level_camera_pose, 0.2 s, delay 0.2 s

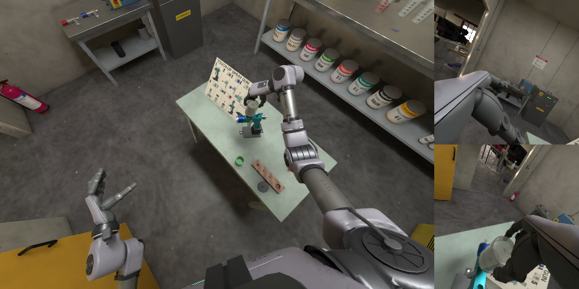R 185 627 470, -1 100 0, -96 -1 27, 38, tips 15 9 124, 24 80 126, 5 43 73, -11 41 65, -27 38 59. L -341 506 69, 25 36 90, 91 22 -34, 96, tips 15 12 123, 26 -105 124, 5 -106 125, -16 -106 122, -40 -102 103. Base. Head -18 69. Camera 958, 0 93 36, 100 0 0
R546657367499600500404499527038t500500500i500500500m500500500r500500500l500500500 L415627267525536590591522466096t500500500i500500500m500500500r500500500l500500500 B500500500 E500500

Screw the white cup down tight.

R547657367500600502457498590022t501510499i499489499m500500495r500500496l500500496
